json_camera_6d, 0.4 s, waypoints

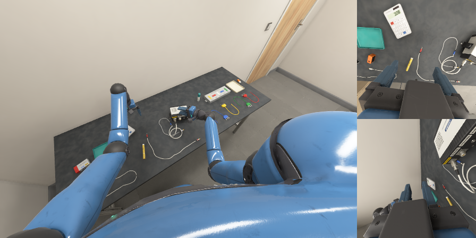R 14 -62 872, -81 -22 55, 24 72 65, 30. L -313 -21 806, 0 58 82, 91 -35 24, 94. Camera 931, 0 -58 -82
{"right": {"position": [0.014, -0.062, 0.872], "rotation": [0.538, -0.657, 0.528, 0.244, 0.721, 0.649], "gripper": 0.030}, "left": {"position": [-0.313, -0.021, 0.806], "rotation": [-0.424, -0.738, 0.525, 0.906, -0.348, 0.242], "gripper": 0.094}}

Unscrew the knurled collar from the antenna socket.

{"right": {"position": [0.011, -0.007, 0.950], "rotation": [0.544, -0.645, 0.537, 0.217, 0.726, 0.653], "gripper": 0.030}, "left": {"position": [-0.313, 0.034, 0.885], "rotation": [-0.429, -0.737, 0.522, 0.903, -0.349, 0.249], "gripper": 0.094}}
